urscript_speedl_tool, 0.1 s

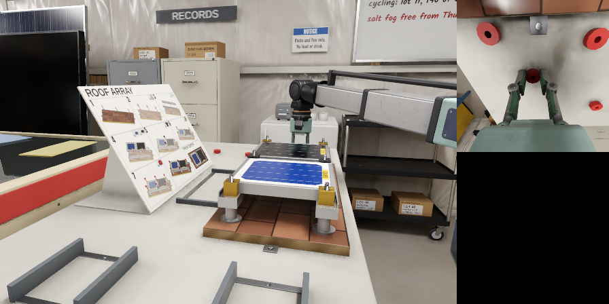R 253 260 1099, 0 100 0, -96 0 26, 26. Base. Camera 1157, 0 22 98, 100 0 0

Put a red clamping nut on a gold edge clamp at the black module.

speedl(in_tool([0.000, 0.000, -0.100, 0.00, 0.00, 0.00]), a=5)
rq_move(214)
set_base([0.000, 0.000, 0.00])
